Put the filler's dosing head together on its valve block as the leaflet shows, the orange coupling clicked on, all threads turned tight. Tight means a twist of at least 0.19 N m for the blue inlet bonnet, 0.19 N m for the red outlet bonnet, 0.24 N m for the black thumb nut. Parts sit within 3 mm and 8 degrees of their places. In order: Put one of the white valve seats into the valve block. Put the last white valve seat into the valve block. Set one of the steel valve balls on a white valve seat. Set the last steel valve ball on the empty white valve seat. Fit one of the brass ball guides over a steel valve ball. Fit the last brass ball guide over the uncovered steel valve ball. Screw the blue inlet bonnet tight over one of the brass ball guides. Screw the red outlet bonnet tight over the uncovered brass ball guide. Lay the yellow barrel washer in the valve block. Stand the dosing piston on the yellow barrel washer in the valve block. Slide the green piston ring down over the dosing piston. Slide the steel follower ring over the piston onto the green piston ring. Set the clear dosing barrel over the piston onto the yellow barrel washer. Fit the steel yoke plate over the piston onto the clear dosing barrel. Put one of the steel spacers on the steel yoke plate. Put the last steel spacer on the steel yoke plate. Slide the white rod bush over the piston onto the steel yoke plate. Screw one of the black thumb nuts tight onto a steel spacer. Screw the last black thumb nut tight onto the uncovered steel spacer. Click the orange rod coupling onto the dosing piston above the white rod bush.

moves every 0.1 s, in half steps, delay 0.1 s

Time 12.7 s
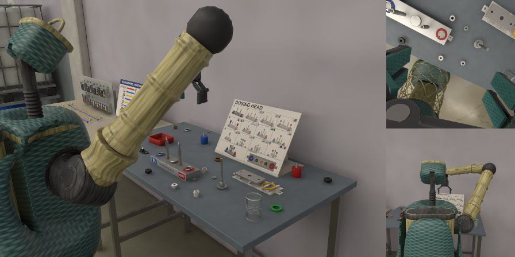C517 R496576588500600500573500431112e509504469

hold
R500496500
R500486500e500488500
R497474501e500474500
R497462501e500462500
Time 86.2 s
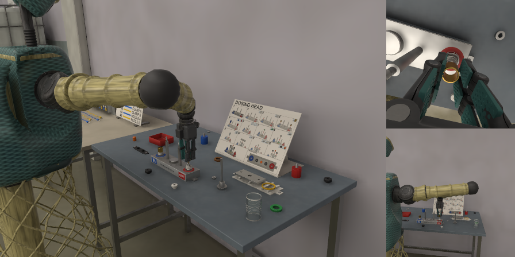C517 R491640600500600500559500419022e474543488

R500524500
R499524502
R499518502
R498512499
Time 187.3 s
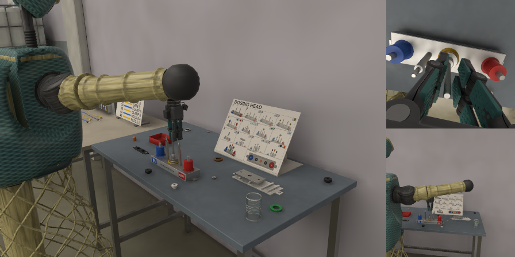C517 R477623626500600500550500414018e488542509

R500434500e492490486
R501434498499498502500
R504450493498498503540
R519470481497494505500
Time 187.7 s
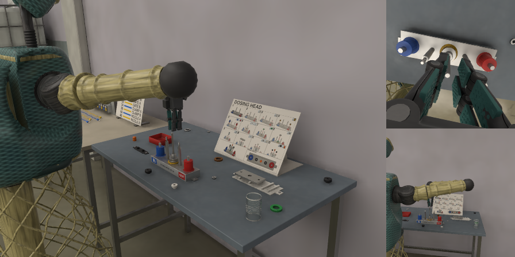C517 R477610625500600499551500414024e487539506

R533488464496492507500
R548500443493488512500
R560504427491484515500
R568506422488482516500
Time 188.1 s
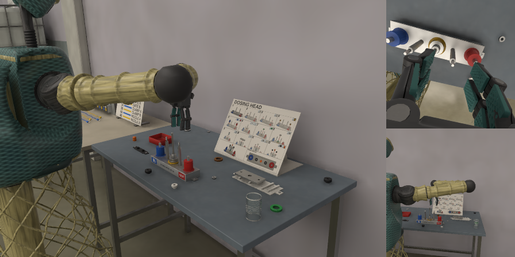C517 R487609614492599494558500419058e482543498

R568508422488482516500e481528470
R569510420486482515500
R569514420486482512500
R569516420486482512500
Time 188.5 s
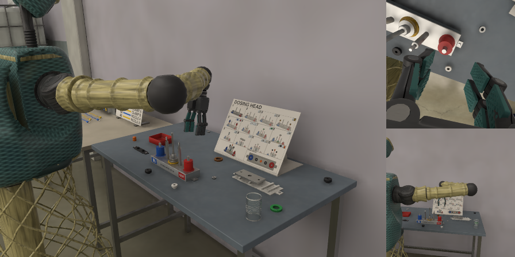C517 R503611597482597484569501427058e478548492

R569516420486480512500
R569518420484480511500
R569518420484482511500
R569518420484482511500
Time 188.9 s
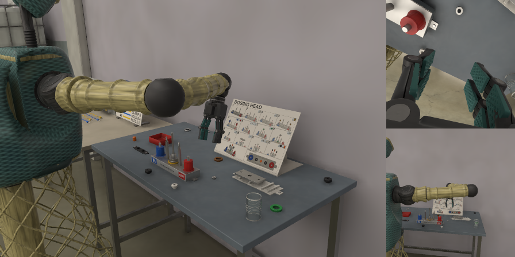C517 R516614582476593473577501436058e477549490

R570516418482480510500
R569516420480480509500e508502510
R571516421481482508500e512508514
R571518421481482508500e511502513
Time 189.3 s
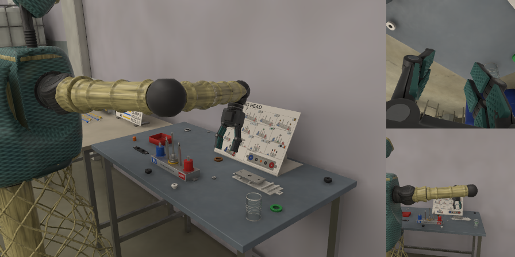C517 R532618565473587458585501447058e478550491

R569520420481480508500
R569522420481480508500
R570522423481480508500
R570524423481480505500
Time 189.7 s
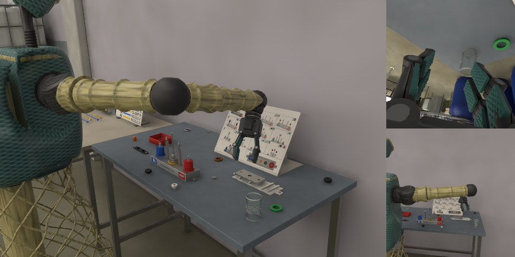C517 R549623545474578443592502460058e481549496

R567526424481482505500e518500525
R565526427482482503500e518504525
R560522436483482501500e518504525
R548518447486484501500e515504521
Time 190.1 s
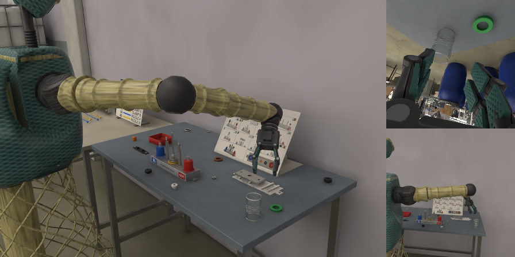C517 R564630529479569431596501472058e485549501

R535514461488488500500e511506516
R520516479491492499500
R509522493
R501538503
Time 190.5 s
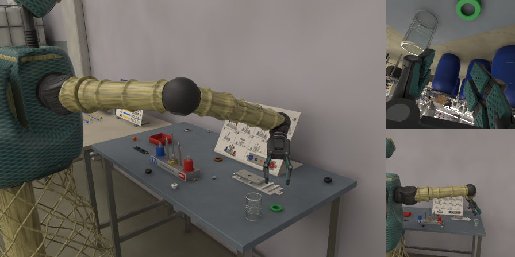C517 R570635522482565426597501477058e487550504

R494554506
R493558508498498499500
R494554506
R494540506
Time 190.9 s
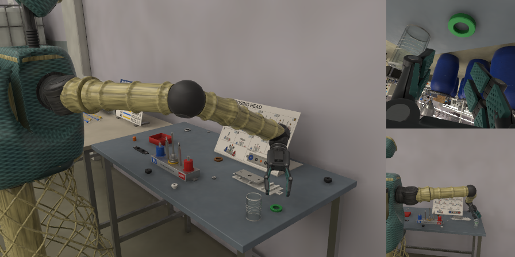C517 R570647523482564425597501478058e489552508

R495524504e511524516
R495508504
hold
R496500502
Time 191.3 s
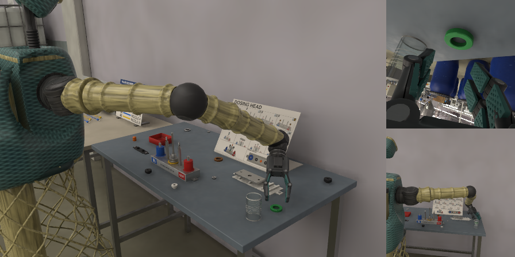C517 R570650523483564425598500478058e490554509

hold
hold
hold
R497502501
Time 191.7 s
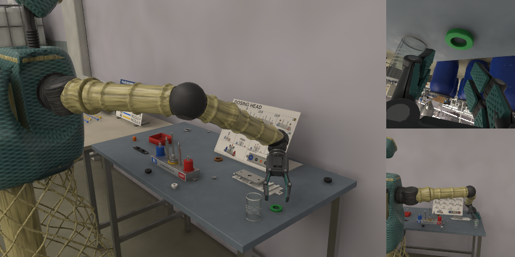C517 R570650523483564425597500478058e490554509

R497504501
hold
hold
hold
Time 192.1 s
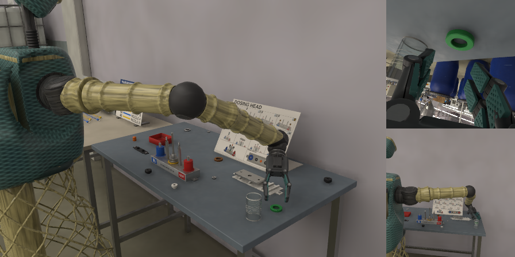C517 R570651523483564425597500478058e490554509

R500508500
R500516500
R501524503
R501530503
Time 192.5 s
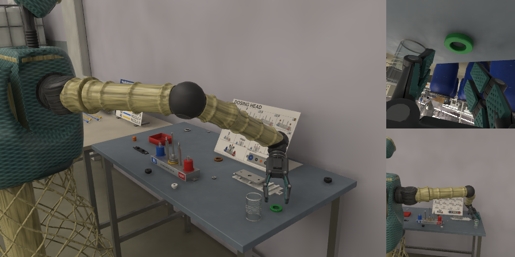C517 R570653523483564425597500478058e491555511

R501528503
R500520500
R498510499
hold
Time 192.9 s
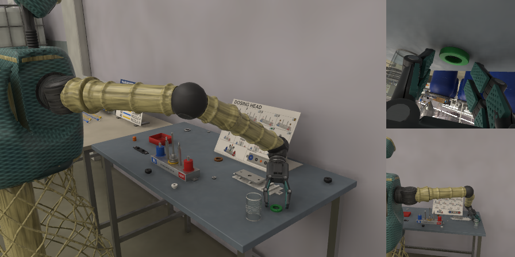C517 R570658523482564425597500478058e492556513

hold
R499500502501500498482
hold
hold
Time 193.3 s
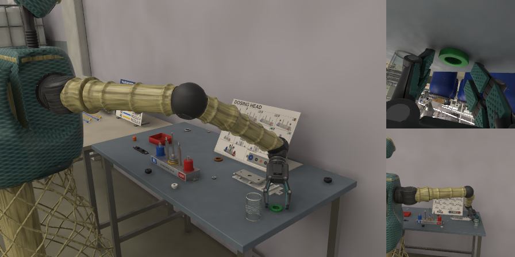C517 R570658523483565426597500478054e492556513

hold
hold
hold
R497488501
R496472502
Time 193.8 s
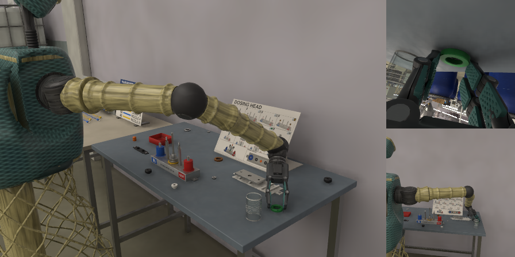C517 R570657523483565426597500478042e492556512

R495446504
R491424507e487486476
R486410512499498502500e484488472
R479410520499496502500e481486470
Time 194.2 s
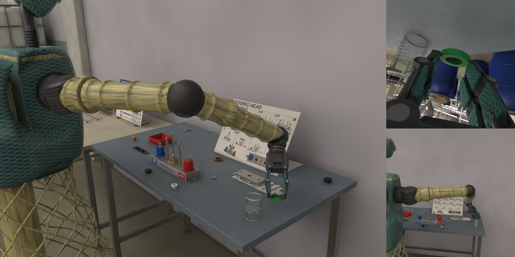C517 R569642524484565426598500478042e488551506

R466428538499492502500e482490473
R452446553497488501500
R438464568497486501500
R429474576499484502500e495474497
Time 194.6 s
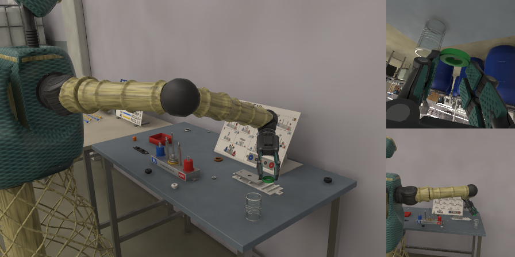C517 R562631532489565424599499485042e485549501

R424478580499482502500e501454510
R424476583499482502500e505444519
R423478582499484502500e506440525
R424478580500484500500e507430535
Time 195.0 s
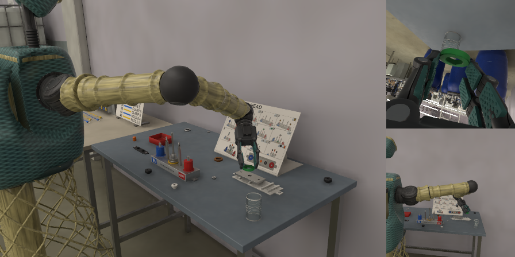C517 R546626548500564423600499499042e484540502

R426478579500484500500e507418546
R428478580501484503500e508406563
R429480579501482503500e506398579
R430482577502482501500e501392592
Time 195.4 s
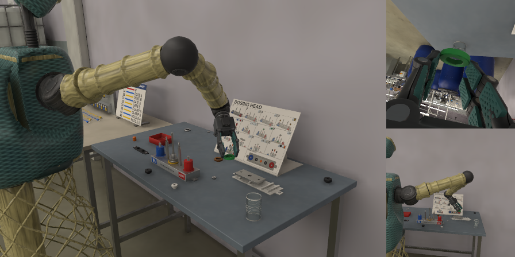C517 R528620567512564424599499515042e486515519

R430482574502484501500e498412585
R432482571501484503500e499446564
R434486567501484503500e503466553
R436488567503484502500e505474554
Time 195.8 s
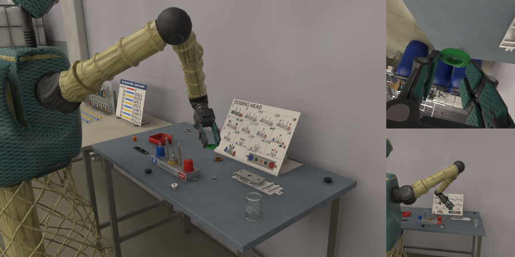C517 R512616583522564426596500528042e486500535

R432482574502482501500e503472560
R424476583499482502500e504472568
R421476585499482502500e502474574
R423478585500482500500e501474575
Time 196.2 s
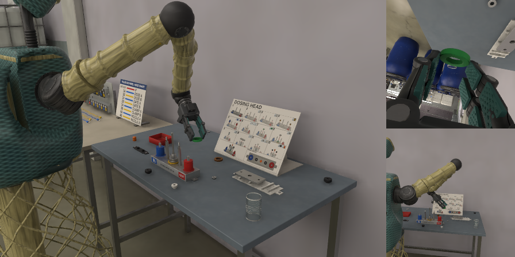C517 R497611599531564430591500540042e486494550

R426480579502482501500e499476579
R431484573501484503500e496476584
R435490568501484503500e493480585
R436492567500484500500e494486580
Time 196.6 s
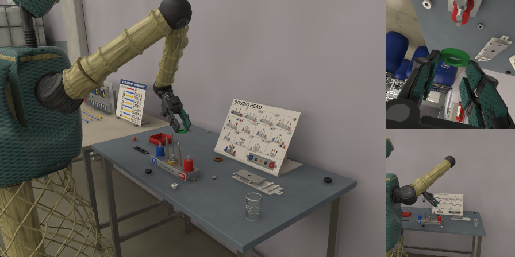C517 R482608614540564435585500552042e485489568

R447494557500488500500e495490567
R463502538499492502500e497496552
R480512521
R492516509502498501500
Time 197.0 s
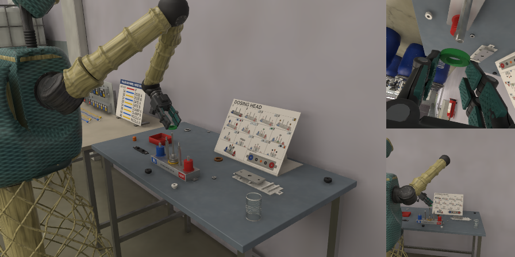C517 R473607623545564437581500558042e484488578

hold
R497502501
hold
hold
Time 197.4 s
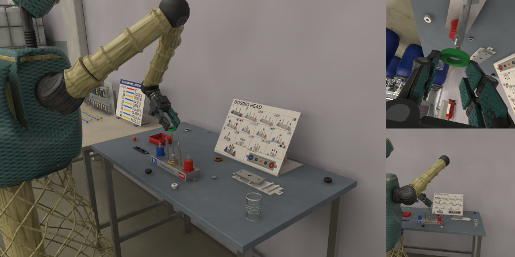C517 R473609623545564438581500558042e484488581

hold
hold
R500498500
R502498501
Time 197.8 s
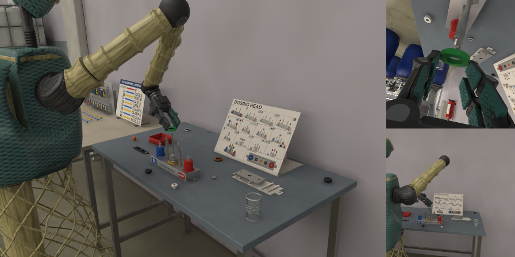C517 R473609624545564438581500558042e484488581

hold
hold
hold
R499508502
R501520503
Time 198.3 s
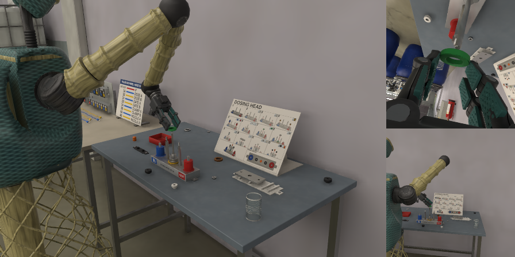C517 R473609624545565438581500558042e485489581

R501540503e515526525
R501556503e523540532
R500572500e523548539
R500580500500500500500e523554544
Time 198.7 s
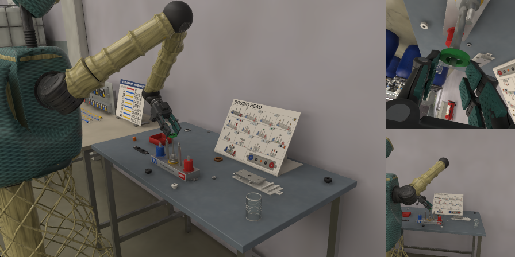C517 R473619624545564438581500558042e487493586

R499576502e522556541
R501562503e518548532
R500544500e512532519
R498526499e507520511
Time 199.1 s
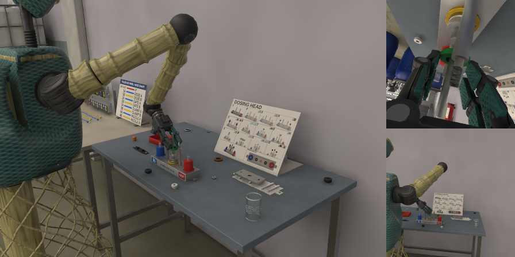C517 R473635624544564437581500558042e492506596

R497510501
R499502502
hold
hold
R498506499
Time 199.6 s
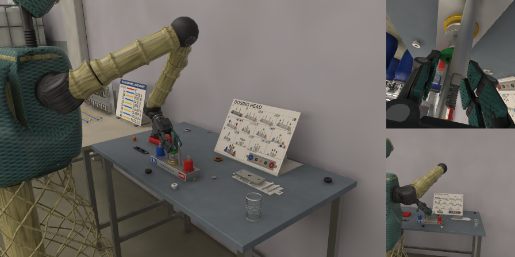C517 R473636624544564438581500558042e493507596

R498514499
R498522499
R497528501
R499526502e505522510
